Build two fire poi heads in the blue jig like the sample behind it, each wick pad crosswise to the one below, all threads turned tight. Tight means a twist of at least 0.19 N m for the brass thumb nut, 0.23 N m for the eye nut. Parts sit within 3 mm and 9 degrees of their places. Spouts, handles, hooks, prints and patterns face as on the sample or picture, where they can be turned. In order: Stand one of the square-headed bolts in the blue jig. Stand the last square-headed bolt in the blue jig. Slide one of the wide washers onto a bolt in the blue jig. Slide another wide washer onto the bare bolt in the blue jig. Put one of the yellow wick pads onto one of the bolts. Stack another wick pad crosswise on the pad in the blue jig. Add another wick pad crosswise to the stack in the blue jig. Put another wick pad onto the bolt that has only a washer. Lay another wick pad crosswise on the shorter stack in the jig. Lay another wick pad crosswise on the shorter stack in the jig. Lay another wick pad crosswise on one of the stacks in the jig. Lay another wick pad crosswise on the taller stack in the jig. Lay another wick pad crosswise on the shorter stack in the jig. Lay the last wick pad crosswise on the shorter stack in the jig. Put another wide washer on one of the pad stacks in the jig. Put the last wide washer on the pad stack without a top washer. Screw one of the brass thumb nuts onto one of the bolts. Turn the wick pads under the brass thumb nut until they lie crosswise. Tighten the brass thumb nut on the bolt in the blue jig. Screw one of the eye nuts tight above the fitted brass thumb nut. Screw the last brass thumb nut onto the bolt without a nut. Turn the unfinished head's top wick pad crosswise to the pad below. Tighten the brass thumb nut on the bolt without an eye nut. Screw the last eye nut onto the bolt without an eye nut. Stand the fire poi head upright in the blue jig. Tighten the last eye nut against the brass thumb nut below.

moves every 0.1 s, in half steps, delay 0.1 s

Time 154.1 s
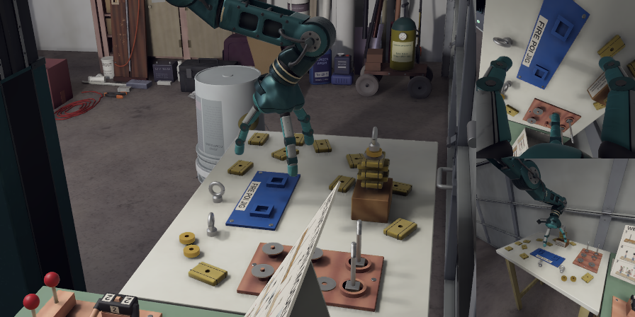C525 R514630542500600500595500470148t500416653i573542653m427542653e473547558

hold
R504498499500490500500t500506500i495497500m505497500
R508492500500472500500t500512500i490494500m510494500
R516486498500450500500t500511500i490494500m510494500
R524482496500430500500t500509500i491495500m509495500
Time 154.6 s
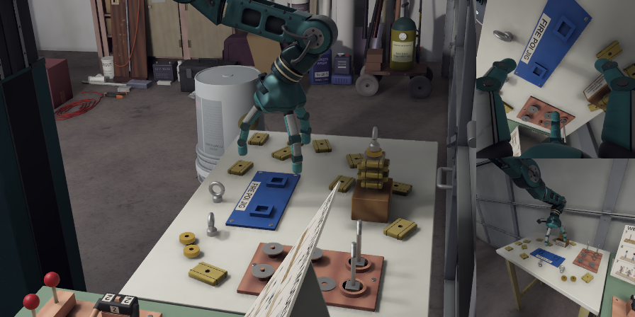C525 R515629542500600500599500483134t500425653i565538653m435538653e474546558

R528476495500416500500t500506500i491495500m509495500
R527472493500412500500t500505500i491495500m509495500
R524470490498412500500t500505500i491495500m509495500
R524466488498412500500t500507500i491495500m509495500
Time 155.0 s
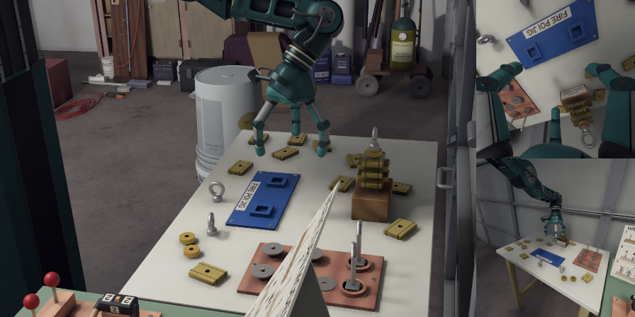C525 R521624540500600501590500543112t500433653i554531653m446531653e476546563

R520462482500412500500t500508500i491495500m509495500
R518456475500414500500t500508500i490494500m510494500
R510448460500430500500t500508500i490494500m510494500
R499438447500450500500t500508500i490494500m510494500
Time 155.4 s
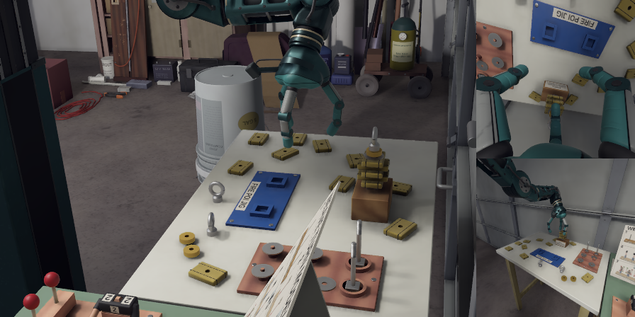C525 R525613534500600500544500590085t500444653i542524653m458524653e469556566

R488442445500476500500t500508500i489494500m511494500
R484456455500498500500t500509500i489494500m511494500
R487476474500508500500t500512500i489494500m511494500
R496490491t500512500i489493500m511493500
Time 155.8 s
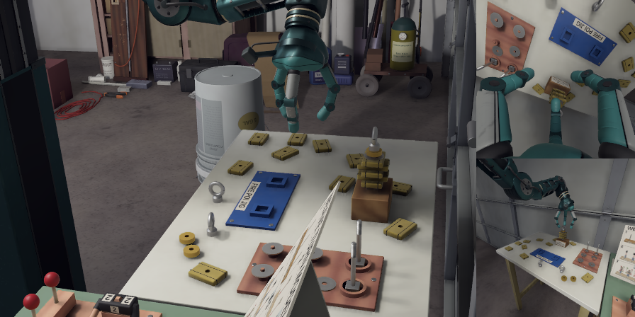C525 R523604525500600500536500593062t500453653i531518653m469518653e467557562

Rt500513499i489493499m511493499
Rt500513499i494497499m506497499
Rt500513500i495497500m505497500
Rt500512500i496498500m504498500 B501500499
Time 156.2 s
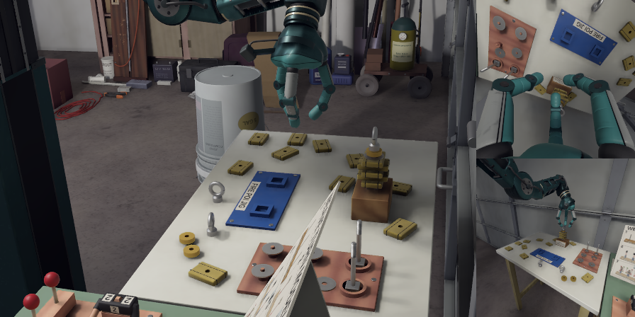C525 R523604525500600500537500593035t500470652i520512652m480512652e467556562

Rt500502499i495497498m505497498 B508500494
Rt500512494i481489490m519489490 B522500483
Rt500502500i499500500m501500500 B538499471
R509508493t500511497i489494495m510494495 B550498462
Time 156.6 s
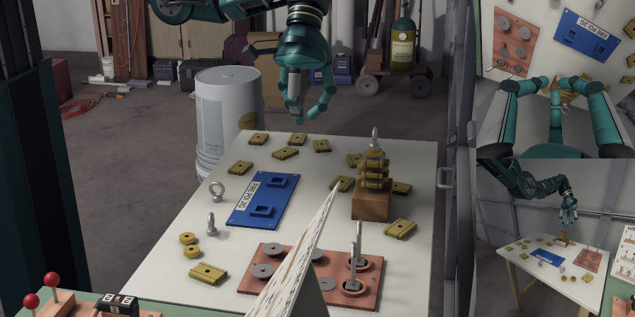C525 R525603519501600500540500592009t500482649i509505648m491505648e470556559

R512510492501502502500t500518492i482489487m518490487 B557498457
R506506494t500496502i506503503m494503503 B558498457
Rt500491505i511506506m489506506 B553498460
Ri511506505m489506505 B543498467
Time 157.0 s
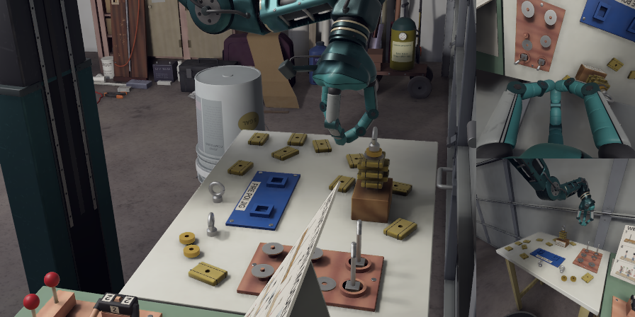C525 R539604493500600500552500585005t500487649i508505649m492505649e488556541

B530499478
R494494505 B514500490
hold
hold
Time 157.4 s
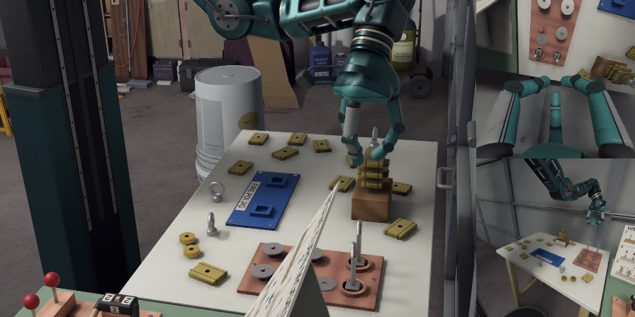C525 R544604481500600500557500582022t500481653i517510652m483510652e497556529

hold
R500500500
hold
hold
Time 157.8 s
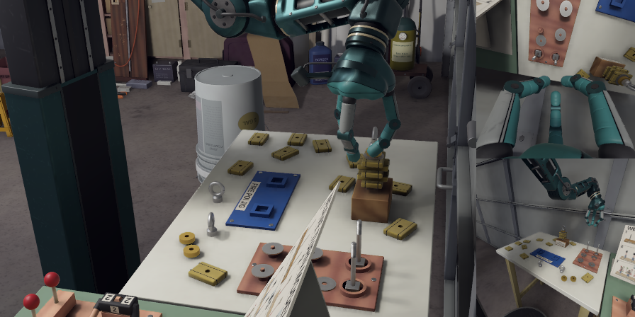C525 R542604482500600500557500582023t500480653i517510652m483510652e497556530

hold
hold
hold
R500506500e500508500
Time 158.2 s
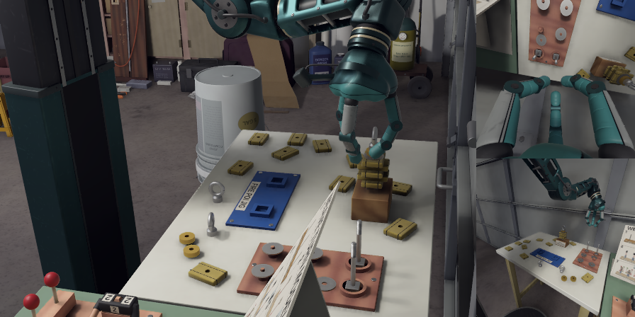C525 R543604482500600500557500582023t500480653i517510652m483510652e497556530

R502522499e500522500
R502540499e500536500
R500550500e498544501
R498554501e498546501
